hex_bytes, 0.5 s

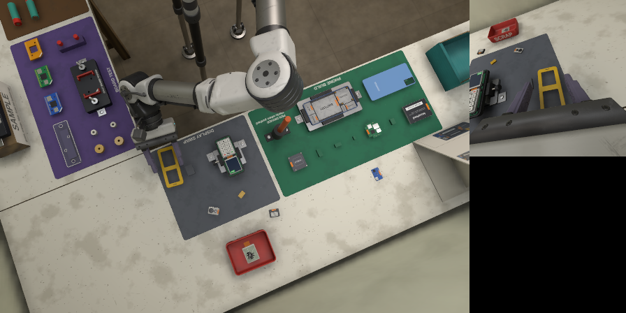R -176 850 96, 24 58 -78, -96 2 -29, 64. Base. Camera 1731, 1 99 14, 100 -1 0

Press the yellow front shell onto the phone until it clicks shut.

75280088B8008008006AE800800800
